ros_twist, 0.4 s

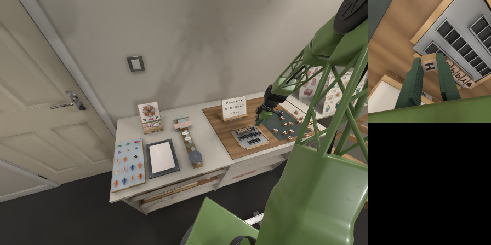R 756 111 68, 0 0 -100, -96 -26 0, 23. Base. Camera 8 236 687, 59 36 -73, 52 -85 0

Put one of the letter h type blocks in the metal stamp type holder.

twist: {linear: {x: -0.040, y: 0.030, z: -0.032}, angular: {x: 0.00, y: -0.01, z: 1.19}}
gripper: {position: 0.000}
cmd_vel: {linear: {x: 0.000, y: 0.000}, angular: {z: 0.000}}
